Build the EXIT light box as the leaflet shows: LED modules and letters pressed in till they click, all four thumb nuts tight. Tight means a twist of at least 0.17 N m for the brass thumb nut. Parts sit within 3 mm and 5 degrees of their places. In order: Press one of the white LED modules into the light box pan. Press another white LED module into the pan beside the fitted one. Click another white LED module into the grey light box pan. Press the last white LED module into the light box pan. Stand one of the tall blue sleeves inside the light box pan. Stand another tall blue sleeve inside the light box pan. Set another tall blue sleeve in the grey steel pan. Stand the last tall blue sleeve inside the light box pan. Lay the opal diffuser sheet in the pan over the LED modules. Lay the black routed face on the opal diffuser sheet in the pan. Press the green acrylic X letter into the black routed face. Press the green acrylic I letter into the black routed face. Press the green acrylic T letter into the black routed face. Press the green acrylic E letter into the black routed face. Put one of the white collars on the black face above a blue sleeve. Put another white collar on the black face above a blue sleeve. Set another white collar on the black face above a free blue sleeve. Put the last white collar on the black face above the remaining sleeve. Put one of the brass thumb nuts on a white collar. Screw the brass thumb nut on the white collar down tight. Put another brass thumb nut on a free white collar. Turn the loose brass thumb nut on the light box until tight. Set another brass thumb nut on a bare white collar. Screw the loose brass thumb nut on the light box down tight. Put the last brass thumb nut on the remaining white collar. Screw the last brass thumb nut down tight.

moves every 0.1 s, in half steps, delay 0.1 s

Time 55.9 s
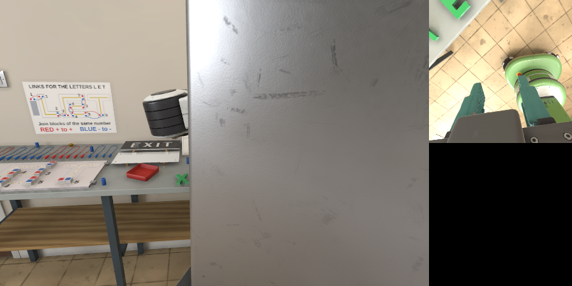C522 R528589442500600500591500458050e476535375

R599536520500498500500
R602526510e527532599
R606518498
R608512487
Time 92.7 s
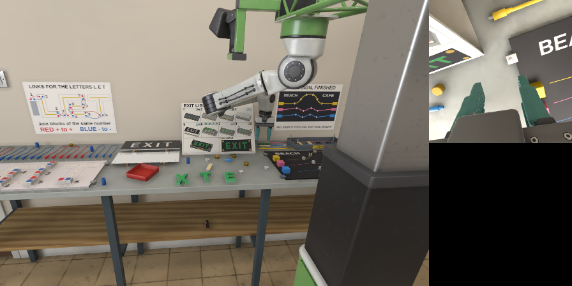C522 R567614549500600500600500495050e502555502

R406500446500506500500
R406500446499506502500
R406500446499506502500
R405500443498506499500
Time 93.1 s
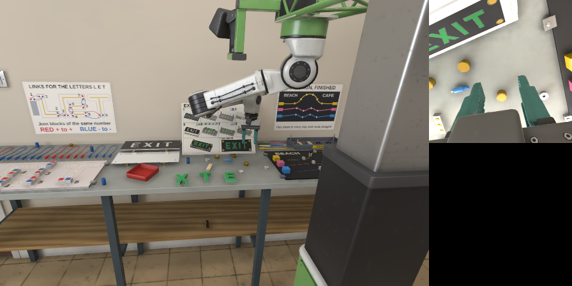C522 R549614539500600500600500491050e489551481

R405500443498506499500
R407502445499506502500e475466398
R406500446499506502500e482462403
R406500446500506500500e490466404
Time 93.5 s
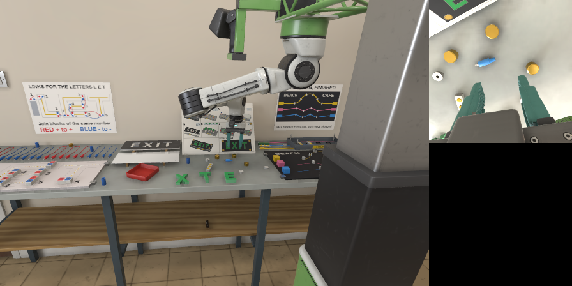C522 R526615525500600500599500486050e483545459

R404500445500506500500
R408500446500506500500
R415500451500506500500
R428500460500506500500
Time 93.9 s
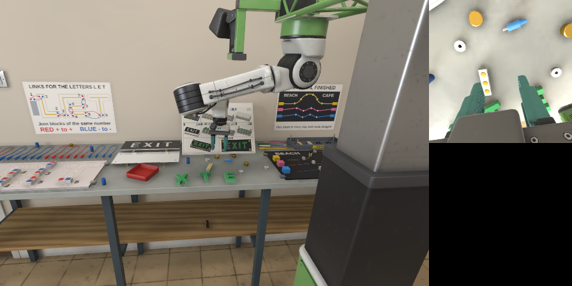C522 R506615513500600500598500481050e482538438

R450500471
R469500482
hold
R497500498
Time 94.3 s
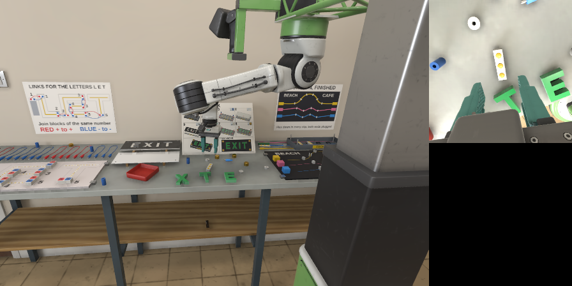C522 R496615508500600500598500479050e483536429

hold
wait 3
R503500502
hold
R503500500
